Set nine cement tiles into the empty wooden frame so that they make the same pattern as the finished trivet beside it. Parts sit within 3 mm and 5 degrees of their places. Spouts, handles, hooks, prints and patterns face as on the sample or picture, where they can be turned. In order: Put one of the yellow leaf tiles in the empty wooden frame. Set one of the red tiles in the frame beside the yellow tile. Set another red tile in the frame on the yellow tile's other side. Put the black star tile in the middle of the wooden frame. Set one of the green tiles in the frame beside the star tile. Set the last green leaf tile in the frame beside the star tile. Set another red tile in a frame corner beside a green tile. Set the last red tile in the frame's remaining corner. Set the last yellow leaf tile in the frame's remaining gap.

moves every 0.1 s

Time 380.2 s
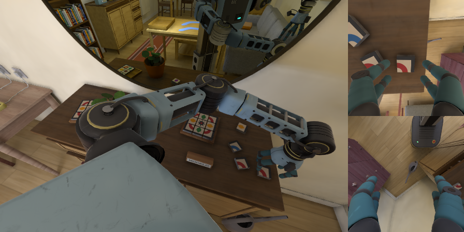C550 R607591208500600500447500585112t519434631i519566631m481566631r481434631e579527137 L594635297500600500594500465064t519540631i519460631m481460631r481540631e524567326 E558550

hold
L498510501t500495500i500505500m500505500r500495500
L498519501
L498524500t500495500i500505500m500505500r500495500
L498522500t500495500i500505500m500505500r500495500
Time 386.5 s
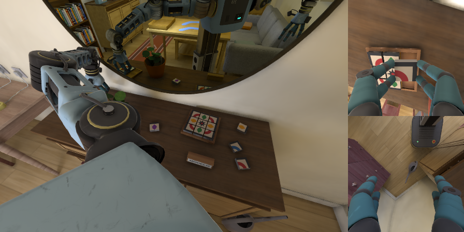C550 R607591208500600500447500585112t519434631i519566631m481566631r481434631e580526137 L395630396484598493599516498042t519529631i519471631m481471631r481529631e422552329 E558550

L498521500
L499510500
hold
hold
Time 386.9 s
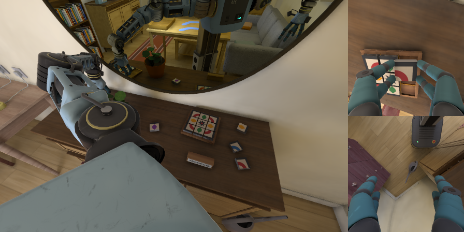C550 R607591208500600500447500585112t519434631i519566631m481566631r481434631e580526137 L395635396484598493599516498042t519529631i519471631m481471631r481529631e424554331 E558550

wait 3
L500498498
L501498497
L501498496
L501498497
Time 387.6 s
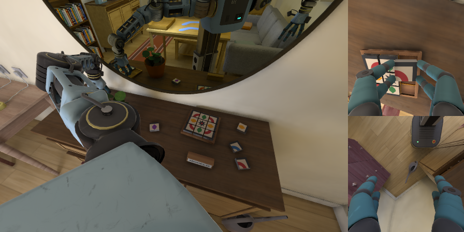C550 R607591208500600500447500585112t519434631i519566631m481566631r481434631e580526137 L395634396484598494599516498042t519529631i519471631m481471631r481529631e423553330 E558550

hold
hold
hold
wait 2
L500505498
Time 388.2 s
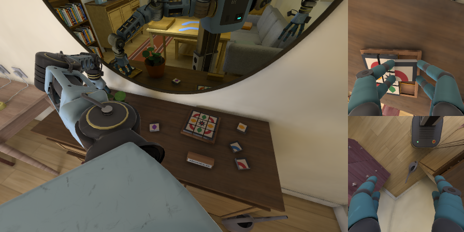C550 R607591208500600500447500585112t519434631i519566631m481566631r481434631e580526137 L395634396484598494599516498042t519529631i519471631m481471631r481529631e423553330 E558550

L500511498
L500513498
L500510498
L500506499
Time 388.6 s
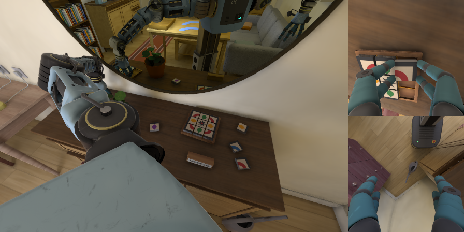C550 R607591208500600500447500585112t519434631i519566631m481566631r481434631e580526137 L395638395483598494599516498042t519529631i519471631m481471631r481529631e424555331 E558550

L500504499
L501502500
L501500500
L501500499502500500500
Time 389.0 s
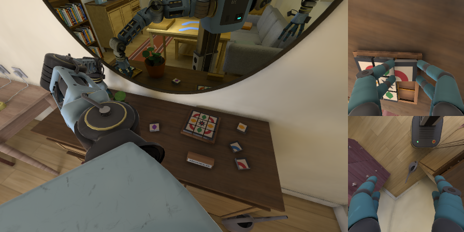C550 R607591208500600500447500585112t519434631i519566631m481566631r481434631e580526137 L395639396484598494599516498042t519529631i519471631m481471631r481529631e425555332 E558550

L501500498503500500500e492501492
L500499498503500500500e492500491
hold
hold
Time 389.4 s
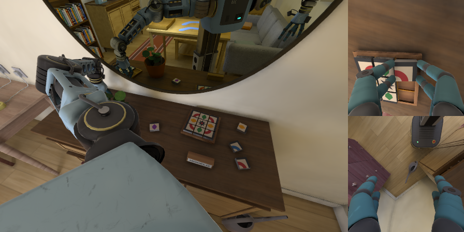C550 R607591208500600500447500585112t519434631i519566631m481566631r481434631e580526137 L395639396483599496599516499042t519529631i519471631m481471631r481529631e423555330 E558550

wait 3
Lt500493499i500513497m500513497r500488497
L501498499t500498499i500504499m500504499r500496499
Lt500501500i500499500m500499500r500501500
Lt500503500i500497500m500497500r500503500
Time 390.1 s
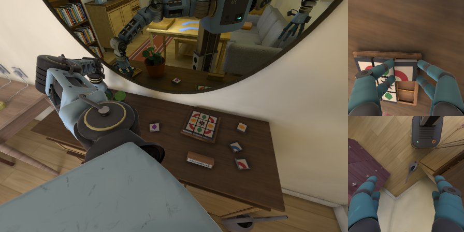C550 R607591208500600500447500585112t519434631i519566631m481566631r481434631e580526137 L396639396484599496599516499045t519530630i519469631m481469631r481531631e423555329 E558550

L500498499t500504500i500496500m500496500r500504500
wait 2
Lt500502500m500498500r500502500
Li500499500
hold
L500496499t500506500i500494500m500494500r500506500
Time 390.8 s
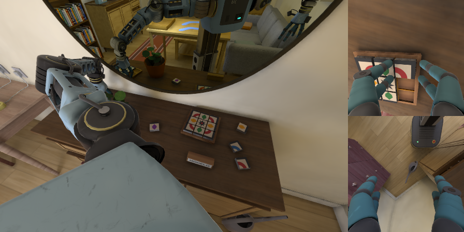C550 R607591208500600500447500585112t519434631i519566631m481566631r481434631e580526137 L396639396484599496599516499053t519535630i519466631m481466631r481535631e423555330 E558550

L500490498
L501478498501501498500
L503463497501502495500
L511449496501505491500
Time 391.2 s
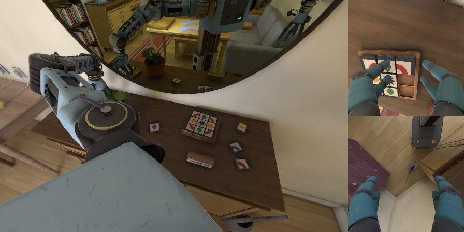C550 R607591208500600500447500585112t519434631i519566631m481566631r481434631e580526137 L396633396485599497599515498063t519540630i519461631m481460631r481540631e421552327 E558550

L524437495502511488500
L539433494501518488500
L553435492501524491500e486481475
L565446489500529494500
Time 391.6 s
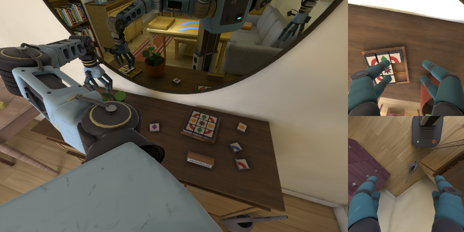C550 R607591208500600500447500585112t519434631i519566631m481566631r481434631e580526138 L407613395497600500598503482064t519540630i519460631m481460631r481540631e416545320 E558550

L571461487500531497500
L574475484499533498500
L576487483499533499500
L576494482499534499500
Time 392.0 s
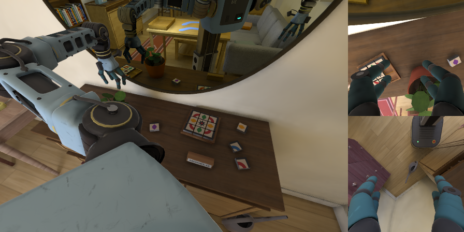C550 R607591208500600500447500585112t519434631i519566631m481566631r481434631e580526138 L430603390499600501586501448064t519540630i519460631m481460631r481540631e414542316 E558550

L576498481499534499500e504503508
L576500479499534499500
L576500478499533499500
L575500475499533499500
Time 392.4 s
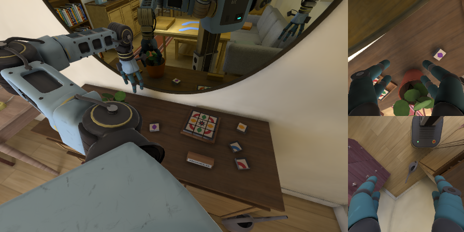C550 R607591208500600500447500585112t519434631i519566631m481566631r481434631e580526138 L455603384499600500560501420064t519540630i519460631m481460631r481540631e416542319 E558550

L573500472500533499500
L572500469500534499500
L570500465499534499500e516510523
L568500461499534499500e519513525
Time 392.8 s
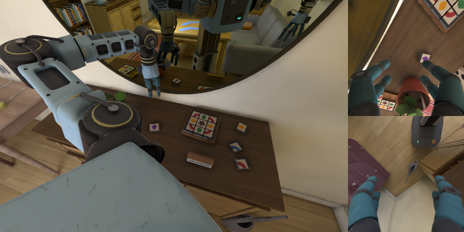C550 R607591208500600500447500585112t519434631i519566631m481566631r481434631e580526138 L478603375499600501527501404064t519540630i519460631m481460631r481540631e420544326 E558550

L567500458499533499500
L566500456499533499500
L564499455499533499500
L563500453499534499500
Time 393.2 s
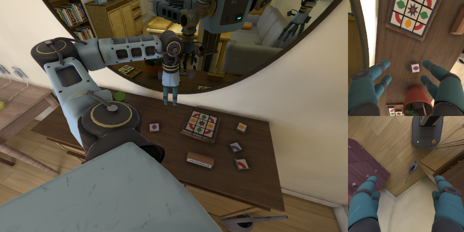C550 R607591208500600500447500585112t519434631i519566631m481566631r481434631e580526137 L500603362499600500490500400064t519540630i519460631m481460631r481540631e429548335 E558550

L562500452500534499500
L562500451500534499500
L561500451499533499500
L561499450499533499500
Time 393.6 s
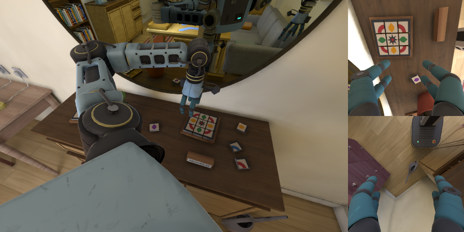C550 R607591208500600500447500585112t519434631i519566631m481566631r481434631e580526137 L520603347499600501454500411064t519540630i519460631m481460631r481540631e444553346 E558550

L560499450499533499500e570519520
L560499450500533499500e574516514
L559499450500533500500e576513508
L560501451500533500500
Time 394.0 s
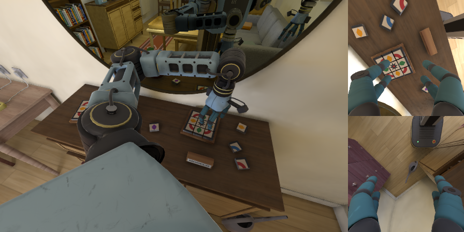C550 R607591208500600500447500585112t519434631i519566631m481566631r481434631e579526137 L540603331499600500424500435064t519540630i519460631m481460631r481540631e468560351 E558550

L560503451500533499500
L560511452500533499500
L559523454499532499500
L554537458499529499500
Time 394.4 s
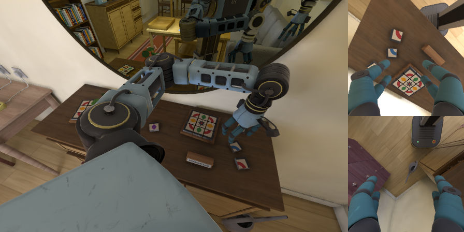C550 R607591208500600500447500585112t519434631i519566631m481566631r481434631e579526137 L560606315499600500406499467064t519540630i519460631m481460631r481540631e492563348 E558550

L546552465500525499500
L534560475500519499500
L520562486
L509554494500506498500
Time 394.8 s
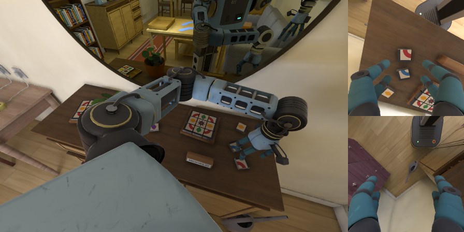C550 R607591208500600500447500585112t519434631i519566631m481566631r481434631e579526137 L573624306498600500401498490064t519540630i519460631m481460631r481540631e505570341 E558550

L502541498
L499526501
hold
hold
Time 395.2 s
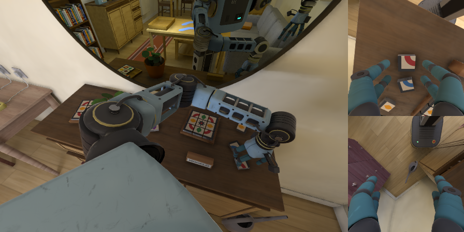C550 R607591208500600500447500585112t519434631i519566631m481566631r481434631e579527137 L574634305500600500400500492064t519540630i519460631m481460631r481540631e506574339 E558550

hold
hold
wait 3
L498500501
L497501502
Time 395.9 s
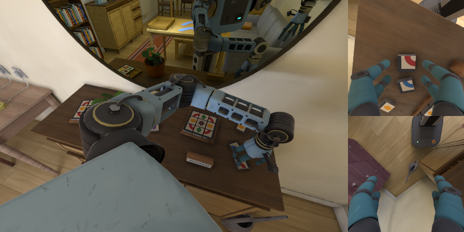C550 R607591208500600500447500585112t519434631i519566631m481566631r481434631e579527137 L574635305500600500400500492064t519540630i519460631m481460631r481540631e506575339 E558550

hold
L498500501
hold
hold
L499510499t500494500i500505500m500505500r500495500
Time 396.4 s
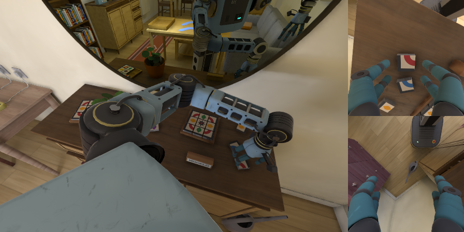C550 R607591208500600500447500585112t519434631i519566631m481566631r481434631e579527137 L574635306500600500400500492064t519540630i519460631m481460631r481540631e505575340 E558550

L498519499
L498524499t500494500i500505500m500505500r500495500
L498522500t500495500i500505500m500505500r500495500
Lt500495500i500505500m500505500r500495500
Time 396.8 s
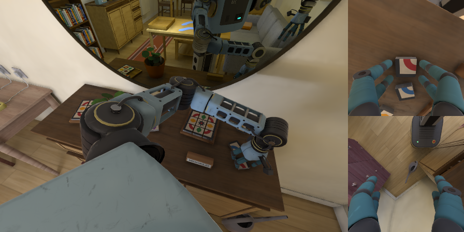C550 R607591208500600500447500585112t519434631i519566631m481566631r481434631e579527137 L574642306500600500400500492052t519533630i519465631m481465631r481535631e505577339 E558550

L499508500t500496500i500505500m500505500r500495500
L499502500t500495500i500505500m500505500r500495500
Lt500499500i500505500m500505500r500495500
Lt500501500i500499500m500499500r500499500
Lt500496500i500506499m500506499r500495499
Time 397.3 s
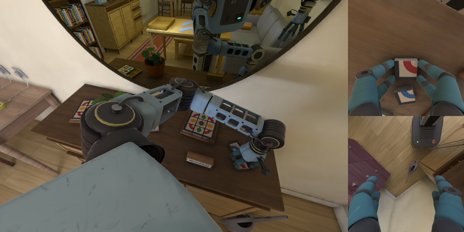C550 R607591208500600500447500585112t519434631i519566631m481566631r481434631e579527137 L574644306500600500400500492044t519530631i519470631m481470631r481530631e505578338 E558550

Lt500491499i500513498m500512498r500488498
Lt500488498i500518496m500518496r500483496
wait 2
L499495500m500516496
L498488500
L496474501500498500500
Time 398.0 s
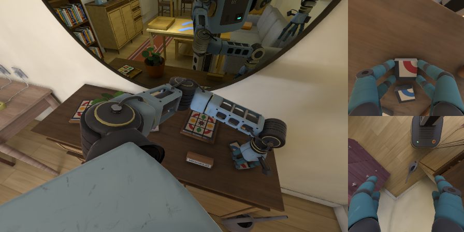C550 R607591208500600500447500585112t519434631i519566631m481566631r481434631e579526137 L574642305500600500400500492042t519529631i519470631m481471631r481529631e505577339 E558550

L492462504500495500500
L482447509500487500500
L472436515500478500500
L460430520500470501500
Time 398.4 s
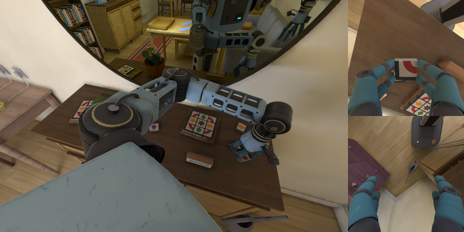C550 R607591208500600500447500585112t519434631i519566631m481566631r481434631e579527137 L568624309501600500403501476042t519529631i519470631m481471631r481529631e501572343 E558550

L452429524500464501500
L448430526500461501500
L445431527501458501500
L443434527501456502500
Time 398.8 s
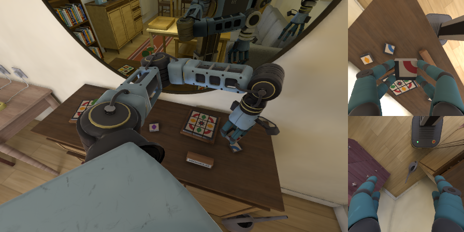C550 R607591208500600500447500585112t519434631i519566631m481566631r481434631e579527137 L552602317501600501422501437042t519529631i519470631m481471631r481529631e486563350 E558550

L440436528501454502500
L435442529501452502500
L431450531501449501500
L427462531501446501500
